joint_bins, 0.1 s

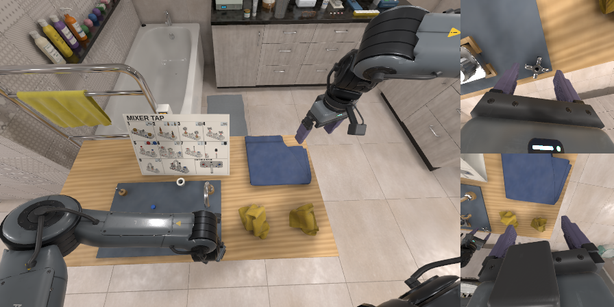R joints -24 131 25 116 -67 30 140, 421 -372 1204, 0 0 -100, 0 -100 0, 94. L joints 80 9 -118 119 -68 -22 -30, 254 35 900, 0 0 -100, -73 -68 0, 70. Torso joints 760. Base. Camera 221 -23 1635, 45 -17 -87, -35 -94 0

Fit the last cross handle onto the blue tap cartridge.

128 128 128 128 128 128 128 255 126 128 126 127 129 126 126 190 128 128 128 128
